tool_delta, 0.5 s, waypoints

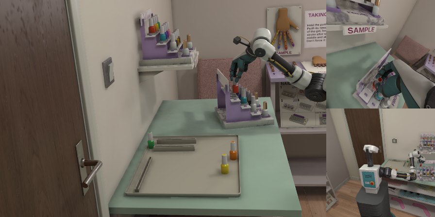R 283 476 1791, -28 95 -10, -31 0 95, 10, tips 15 34 124, 24 59 126, 6 59 125, -10 42 56, -22 42 51. Base. Camera 691, -3 31 95, 100 8 0

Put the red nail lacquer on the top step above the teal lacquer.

R498500507500500500490t501513496i499493498m500494498r500500500l501499501 B500500500
